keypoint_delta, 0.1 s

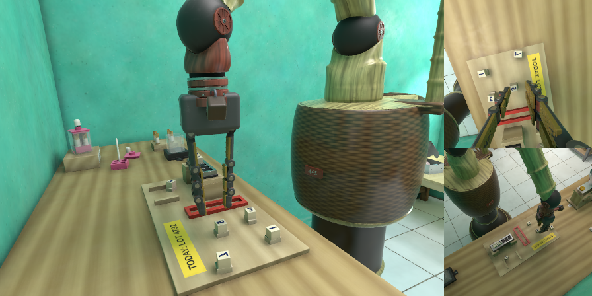R -23 201 427, 0 100 1, -98 0 -21, 34. Camera 295, -1 26 97, 100 4 0

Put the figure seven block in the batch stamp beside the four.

R508522451501500496501500500
